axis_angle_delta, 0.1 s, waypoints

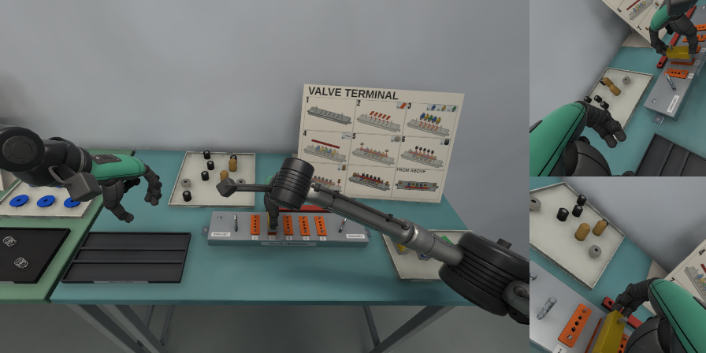R 492 119 75, -1 -2 -100, 100 2 -1, 51, tips 16 15 125, 24 80 125, 6 80 125, -10 43 56, -22 42 51. L 431 376 161, -1 0 -100, -86 51 1, 36, tips 15 -22 124, 24 -72 125, 7 -72 125, -10 -40 66, -21 -39 59. Base. Camera 121 160 535, 73 -3 -68, -1 -100 4

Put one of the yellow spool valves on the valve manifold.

right position: 0.0 0.0 -0.4; gripper: 3.6; thumb: 0.1 2.2 -0.4; index: -0.1 -1.1 -0.1; middle: 0.0 -1.2 -0.3; ring: 0.0 0.0 0.0; little: 0.0 0.0 0.0
left position: 0.0 0.0 0.0; gripper: 3.6; thumb: 0.0 0.1 0.0; index: 0.0 0.0 0.0; middle: 0.0 0.0 0.0; ring: 0.0 0.0 0.1; little: 0.0 0.0 0.1
base: 0.0 0.0 0.0
